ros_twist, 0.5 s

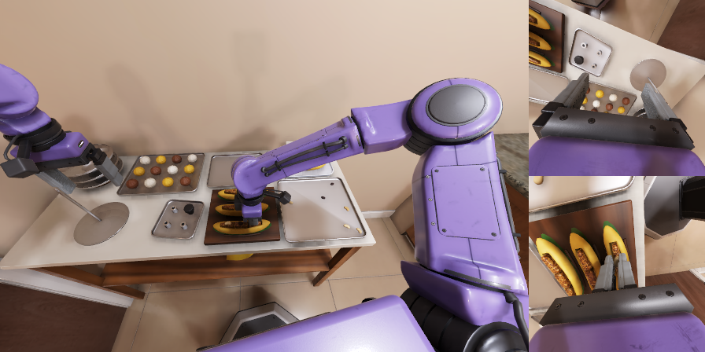R 400 -43 86, 0 0 -100, -99 16 0, 11. L 480 320 265, 0 0 -100, 0 100 0, 94. Base. Camera 127 -17 591, 65 -15 -74, -22 -98 0

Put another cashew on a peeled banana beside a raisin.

right_twist: {linear: {x: 0.001, y: -0.002, z: -0.017}, angular: {x: 0.00, y: 0.00, z: 0.00}}
right_gripper: {position: 0.010}
left_twist: {linear: {x: 0.000, y: 0.000, z: 0.000}, angular: {x: 0.00, y: 0.00, z: 0.00}}
left_gripper: {position: 0.094}
cmd_vel: {linear: {x: 0.000, y: 0.000}, angular: {z: 0.000}}
